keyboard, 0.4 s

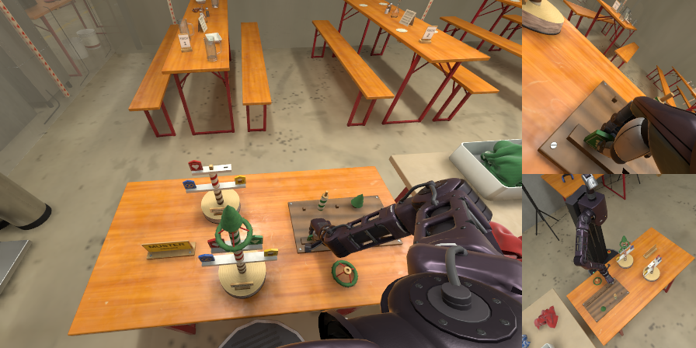R 188 741 329, 0 100 0, -9 0 100, 1, tips 12 31 104, 20 44 106, 5 46 105, -8 34 51, -18 33 46. Base. Head -20 50. Camera 798, 0 77 64, 100 0 0

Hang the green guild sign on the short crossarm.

> d1 r7 x1 ring 0 1 -2 little 0 1 -2
